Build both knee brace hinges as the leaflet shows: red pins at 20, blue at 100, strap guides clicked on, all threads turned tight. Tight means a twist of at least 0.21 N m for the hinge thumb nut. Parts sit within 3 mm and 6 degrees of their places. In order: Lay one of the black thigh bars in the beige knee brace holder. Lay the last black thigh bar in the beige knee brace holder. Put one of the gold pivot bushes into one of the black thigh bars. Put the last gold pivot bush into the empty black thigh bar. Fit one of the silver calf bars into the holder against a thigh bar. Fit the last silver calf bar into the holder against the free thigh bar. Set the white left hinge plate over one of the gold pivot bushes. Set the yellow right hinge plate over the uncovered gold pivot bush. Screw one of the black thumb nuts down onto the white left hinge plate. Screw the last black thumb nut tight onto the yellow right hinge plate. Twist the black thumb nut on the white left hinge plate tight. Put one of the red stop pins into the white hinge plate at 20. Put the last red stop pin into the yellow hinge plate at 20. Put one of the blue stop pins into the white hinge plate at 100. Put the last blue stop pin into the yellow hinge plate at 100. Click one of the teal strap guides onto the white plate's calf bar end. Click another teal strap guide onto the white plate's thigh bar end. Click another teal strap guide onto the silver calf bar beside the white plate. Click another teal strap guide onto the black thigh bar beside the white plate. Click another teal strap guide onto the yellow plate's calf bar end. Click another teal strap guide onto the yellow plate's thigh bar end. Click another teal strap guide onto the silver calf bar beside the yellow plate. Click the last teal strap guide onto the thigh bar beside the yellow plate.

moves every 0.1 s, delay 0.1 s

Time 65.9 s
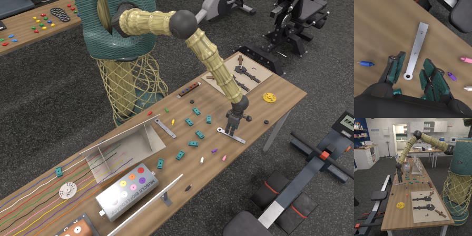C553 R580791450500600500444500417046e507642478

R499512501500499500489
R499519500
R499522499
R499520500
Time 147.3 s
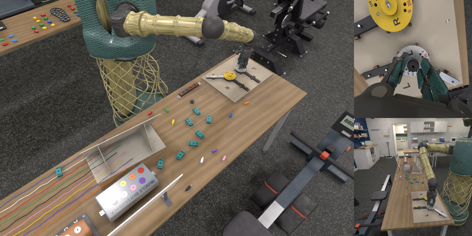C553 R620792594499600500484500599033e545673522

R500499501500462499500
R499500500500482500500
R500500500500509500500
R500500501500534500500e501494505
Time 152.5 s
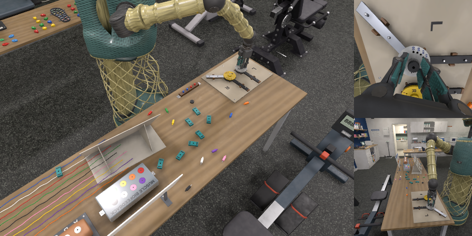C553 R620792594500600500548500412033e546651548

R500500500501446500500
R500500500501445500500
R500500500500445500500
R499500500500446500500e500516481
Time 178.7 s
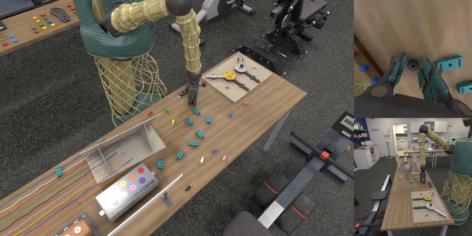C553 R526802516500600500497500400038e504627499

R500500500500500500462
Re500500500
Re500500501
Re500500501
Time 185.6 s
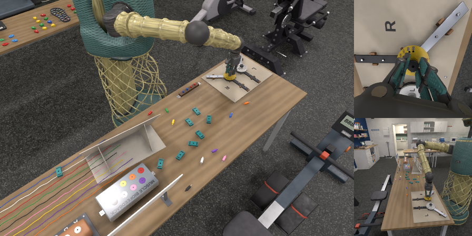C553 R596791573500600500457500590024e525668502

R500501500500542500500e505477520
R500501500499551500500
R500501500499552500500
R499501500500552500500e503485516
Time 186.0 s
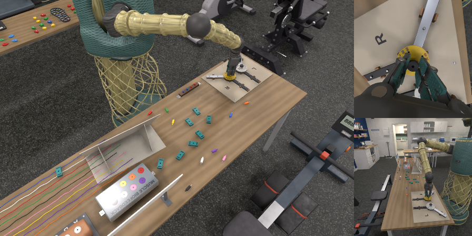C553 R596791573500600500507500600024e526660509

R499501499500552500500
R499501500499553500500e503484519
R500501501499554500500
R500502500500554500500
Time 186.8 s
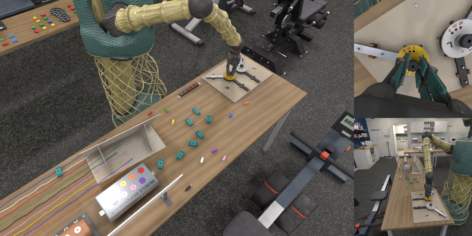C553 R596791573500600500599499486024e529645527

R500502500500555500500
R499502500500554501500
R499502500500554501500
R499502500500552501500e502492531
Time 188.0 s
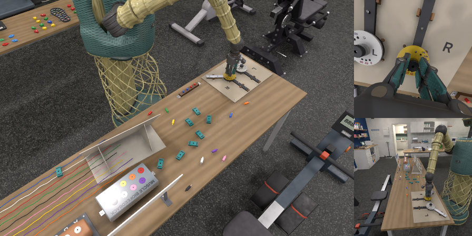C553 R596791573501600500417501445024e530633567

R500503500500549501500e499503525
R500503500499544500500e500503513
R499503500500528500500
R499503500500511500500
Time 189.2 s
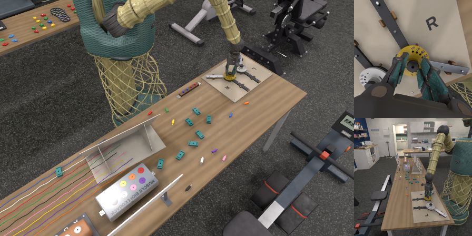C553 R596792573500600500400500499033e530633570

R500500500501448500500e502504464
R500500500501448500500
R500500499500448500500e501507465
R500500500500448500500
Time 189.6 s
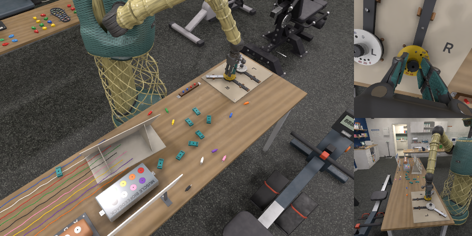C553 R596792573500600500430500428033e530634556

R500500501500448500500
R500500500500447500500
R500499500501447500500e499514465
R500500500501448500500
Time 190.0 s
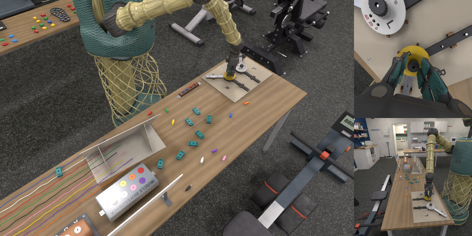C553 R596792573500600499504499400033e530638542

R500500500500448500500e498516468
R500500501500448500500
R500500501500448500500
R500500500500447500500e498517474
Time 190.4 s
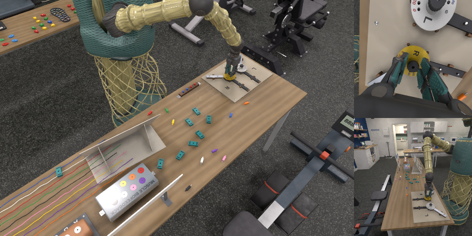C553 R596792573500600500574500433033e529645527

R500500500500447500500
R500500500500448500500
R500500500500448500500e497518478
R500500500500447500500
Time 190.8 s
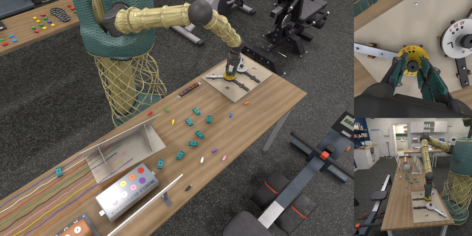C553 R596792573500600499600500507033e528652517

R500500500500447500500
R499500501500447500500e497516484
R500500501500448500500
R500500500500448501500e497515486
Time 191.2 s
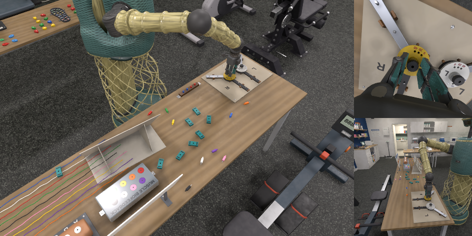C553 R596792573500600499564500577033e526659509

R500499500500447501500
R500500500501447500500e497513488
R500500500501448500500
R500500500500450500488e498512491
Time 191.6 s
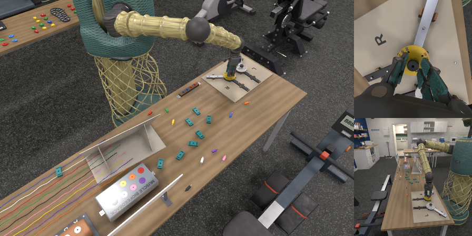C553 R596792573500600500489500599033e525666504

R500500500500462500500
R500500501500482500500
R500500500500509500500
R500500501500534500500
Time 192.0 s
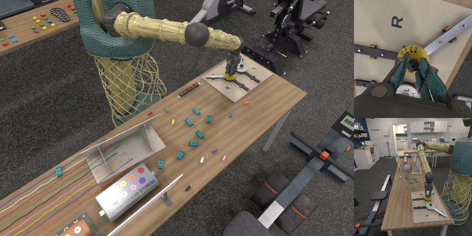C553 R596792573500600500439500580024e525669502

R500501501500548500495e504478518
R499501501500552500500
R499501500499553500500
R500501500500552500500
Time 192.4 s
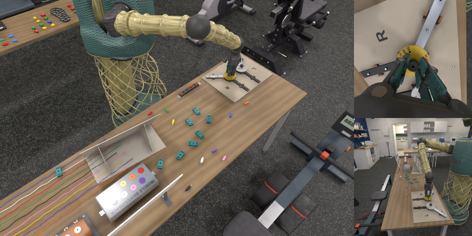C553 R596792573500600500499500600024e526661508

R500501500500552500500e503485516
R500501500499554500500
R500501500499555500500e503485519
R500501500500555500500
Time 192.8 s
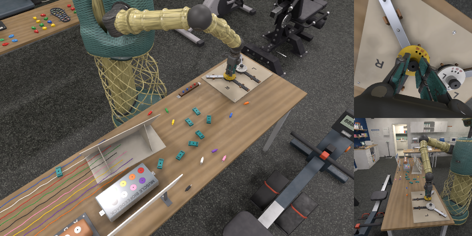C553 R596791573500600500571500570024e527654515

R500501500500554500500
R500501500499554500500
R500502500499555500500e503484528
R500502500499555500500
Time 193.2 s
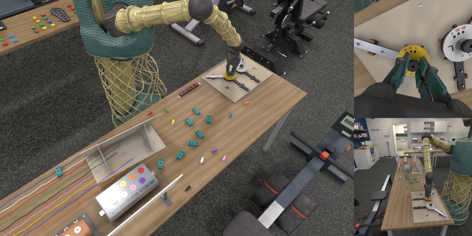C553 R596791573500600500600500495024e529646525

R500502500500555500500
R500502500500555501500
R500502500499553501500
R500502500499550500500
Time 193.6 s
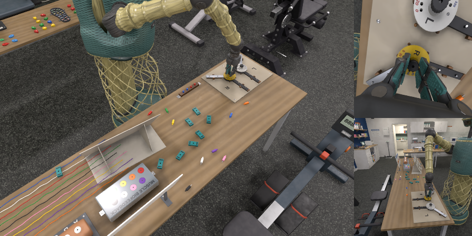C553 R596791573500600500563500422024e530639538

R500502500499547500500e501494524
R500502500500549501500
R499502500500552500500
R499502501499554500500
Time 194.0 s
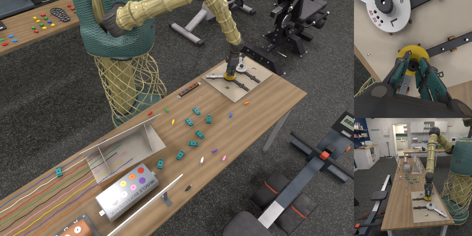C553 R596791573500600500492500400024e530636550

R499502501499555501500
R499503500500555501500e500498532
R499503500500554501500
R499503500499554501500
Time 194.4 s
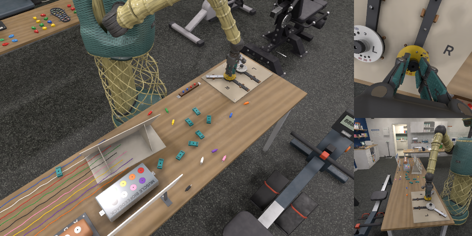C553 R596791573501600500421501439024e530633565

R499503501499554501500e499502533
R499503501499551501500e500503518
R499503500499548501500e500502509
R499503500500536501500e501502503
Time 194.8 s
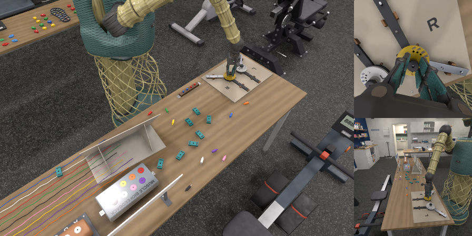C553 R596791573501600500401501514024e530633576

R499503500500516500500
hold
R499503500500500501500
hold
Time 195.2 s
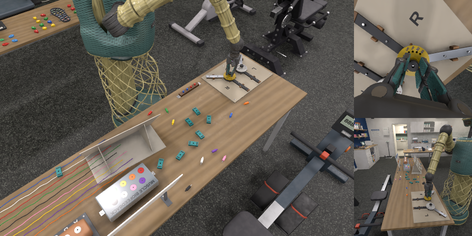C553 R596791573501600500411501545024e530633577

hold
R499503500500500500510e501502496
R499503500500498500508e501501490
R499503500500481501500e502501479
R500500501500463501500
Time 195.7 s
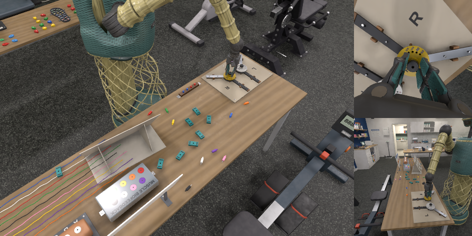C553 R596792573501600500411501545035e530633576

R500499501500453500500
R499499501500448500500e501502466
R500500500500446500500
R500500499501446500500
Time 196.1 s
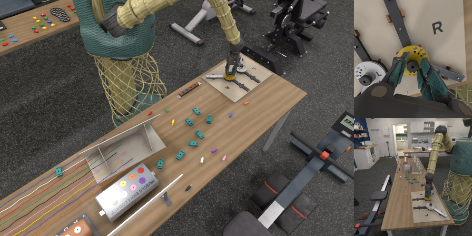C553 R596792573500600499402500481032e530634563

R500500500501448501500
R500499501500452500500
R500500501500453500500
R500500500500450500500
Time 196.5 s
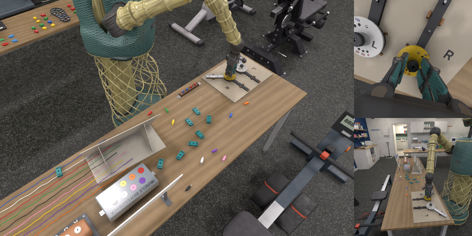C553 R596792573500600500445500417032e530636549

R500500500500447500500
R500500500500446500500
R500500500500446500500
R500499500500446500500e498517466
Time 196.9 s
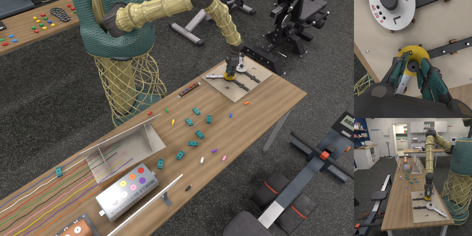C553 R596792573500600499521499402032e530641536

R499500500500445501500
R500500500501446500500
R500500501501446500500
R500499501500445500500e498519476
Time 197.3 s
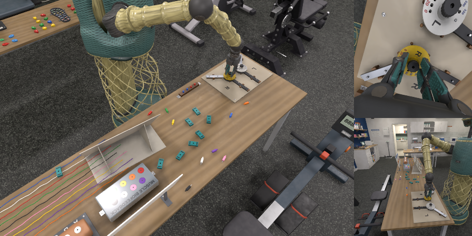C553 R596792573500600500586500449032e528648523

R500500500500446500500
R500500499500447500500
R500500500500447500500e497517482
R500500501500448500500
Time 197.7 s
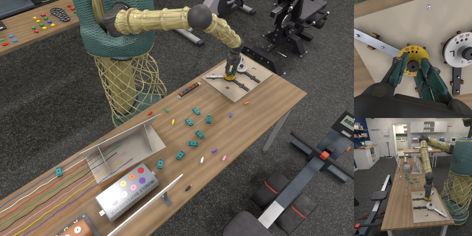C553 R596792573500600500596500529032e527655514

R500501501500448500500e498517485
R500500500500448500500
R500500500500448500500
R500499500500448500500e497514488
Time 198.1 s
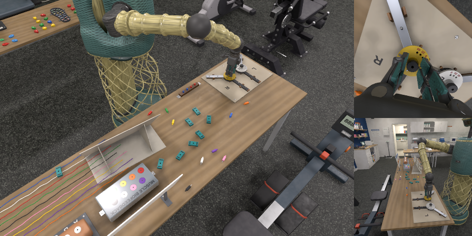C553 R596792573500600499546501589032e526662507

R500500501500448501500
R499501501500448501500e496524483
R500499501501449500488e492545471
R500500499501463500500e491543473
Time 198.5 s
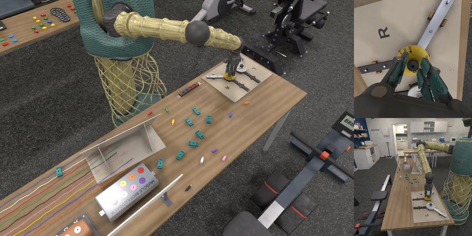C553 R596792574500600499469501595032e525670501

R500501498500484500500
R500501501500510500500
R500501502500535500500e504481511
R500501501500548500500e506470518
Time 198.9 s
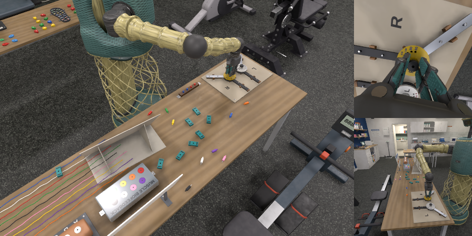C553 R596792573500600500446500584024e523680495

R500501500500552500500
R500501499499552500500e502484509
R500501499499552500500e502490507
R499501499499552500500
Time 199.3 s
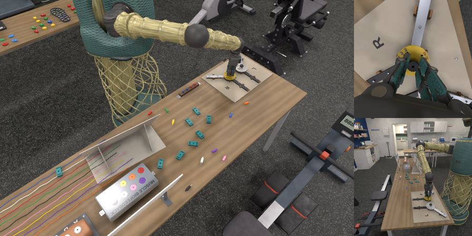C553 R596792573500600500518500598024e524670501

R499501500499552500500e503489510
R500501501499552500500
R500501500500552500500e503488511
R500501500500553500500e503489511
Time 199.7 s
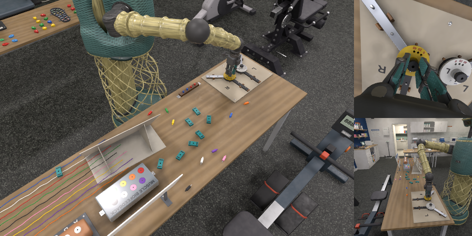C553 R596792573500600500583500556024e525665505

R500501500500553500500
R500501501500552500500e503487514
R500501501500552500500
R500501501500552500500e503486516
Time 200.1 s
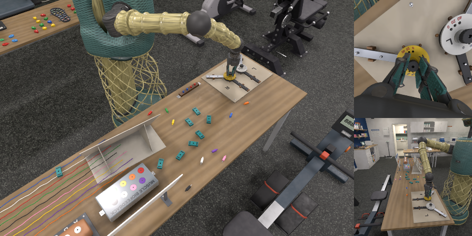C553 R596792573500600500598500480024e526659510

R500501500500553501500
R500501500500554501500e503485519
R500502500499554500500
R499502500499555500500e503484524
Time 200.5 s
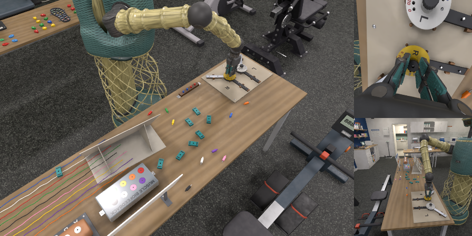C553 R596792573500600500553500415024e528652517

R499502500500555500500
R499502500500555501500
R499502500499555501500e504485531
R500502501499554500500
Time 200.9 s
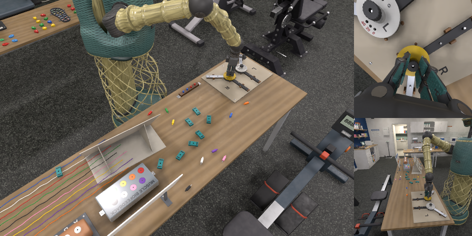C553 R596792573500600500472500404024e529644529

R500502500499555500500
R500502500499555500500e502488535
R499502500499555501500
R499502500500555501500
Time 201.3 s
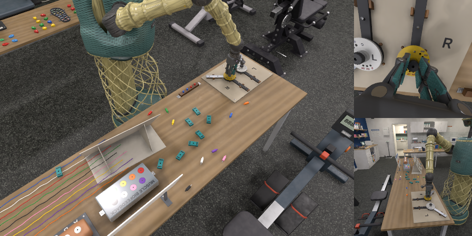C553 R596792573500600500410500456024e530638542

R499502500499554500500
R499503501499552500500e501495534
R500502501499534500500
hold
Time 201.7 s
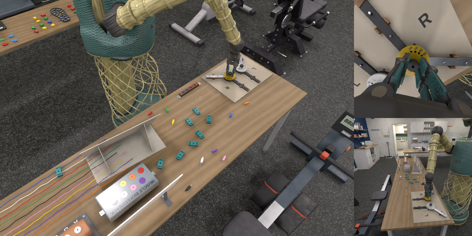C553 R596792573500600500406500535024e530634557

R499502500500502500500
hold
R500502500500499501510
R500502500500500501508
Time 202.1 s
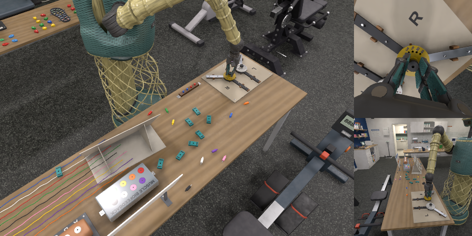C553 R596792573500600500411501546024e530634559

R500502501500499500500
R499500501500480499500
R499499501500458500500
R500499500500447500500e500507466
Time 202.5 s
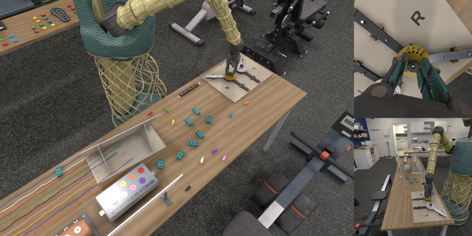C553 R596792573500600500406500535032e531635557

R500500499500445500500
R500500500500445500500
R500499501501445500500e499514464
R500500501500446501500
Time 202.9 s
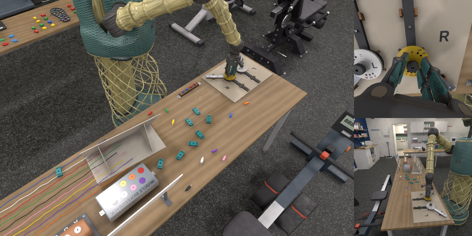C553 R596792573500600499411500455032e530638543

R501500499500446500500e499517466
R501500500501445500500
R500500500501446500500
R499500501500446500500e498519473
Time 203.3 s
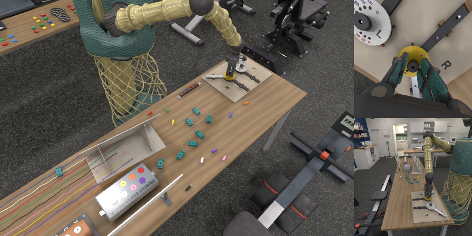C553 R596792573500600500473500404032e529645528

R500500501500445500500
R500500500500445500500
R500500500500446500500e497517479
R499500501500447500500
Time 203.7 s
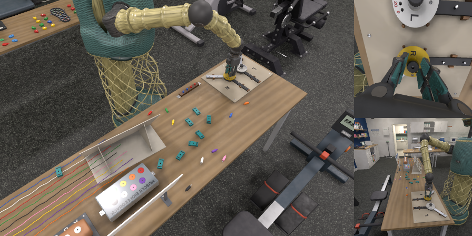C553 R596792573500600500553500415032e528653518

R500500500500447500500e497517482
R500500500500448500500
R500500500500448500500e497515485
R500500501500448500500
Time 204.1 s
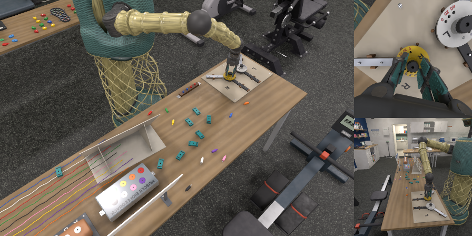C553 R596792573500600499598500480032e527660510

R500500501500448500500e498515488
R500499500500448500500
R500500500500448500500e497512489
R500500500501448500500
